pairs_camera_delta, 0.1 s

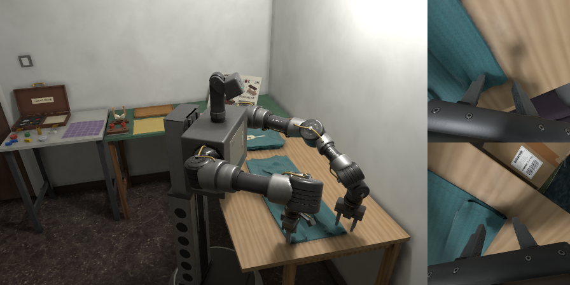R 325 388 1347, 7 85 53, -55 48 -68, 51. L 564 357 1385, -3 86 52, 83 31 -46, 52. Base. Camera 1044, -4 -88 -48

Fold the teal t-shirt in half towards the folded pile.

R: position x=+1 y=+12 z=+6 rotation rx=+0.0 ry=+0.0 rz=-0.1 | L: position x=+0 y=+12 z=+6 rotation rx=-0.2 ry=+0.3 rz=-0.5 | base forward=+0 left=+0 turn_left=+0.0
